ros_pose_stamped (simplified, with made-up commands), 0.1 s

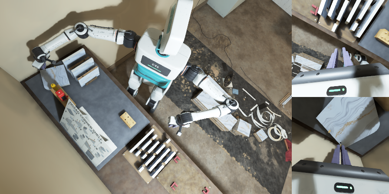R 423 -759 79, 2 -30 -95, 100 8 0, 6. L 382 301 184, 0 0 -100, 30 -96 0, 19. Base. Camera 734 39 1317, -37 0 -93, -44 88 18
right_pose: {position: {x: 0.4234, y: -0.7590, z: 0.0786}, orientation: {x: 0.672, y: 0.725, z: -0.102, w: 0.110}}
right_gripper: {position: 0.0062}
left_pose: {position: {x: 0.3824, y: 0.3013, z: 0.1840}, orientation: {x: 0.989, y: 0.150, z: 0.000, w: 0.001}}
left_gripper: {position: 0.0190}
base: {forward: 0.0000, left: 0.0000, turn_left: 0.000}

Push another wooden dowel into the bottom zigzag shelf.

right_pose: {position: {x: 0.4233, y: -0.7587, z: 0.0660}, orientation: {x: 0.672, y: 0.725, z: -0.101, w: 0.111}}
right_gripper: {position: 0.0000}
left_pose: {position: {x: 0.3825, y: 0.3015, z: 0.1843}, orientation: {x: 0.989, y: 0.150, z: 0.000, w: 0.001}}
